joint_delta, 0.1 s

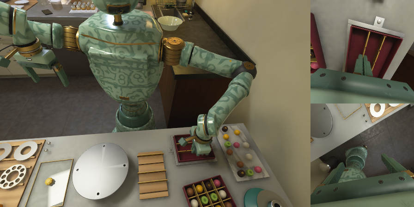R joints 136 52 -94 127 -97 119 -144, 343 -200 284, 0 1 -100, 0 -100 -1, 110. L joints 93 80 -99 116 -125 93 -66, 403 401 30, 0 0 -100, -97 -26 0, 2. Torso joints 288. Base. Camera 707 243 659, -66 -7 -75, -16 99 4

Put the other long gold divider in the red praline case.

L492498498496500488505498 B500500500
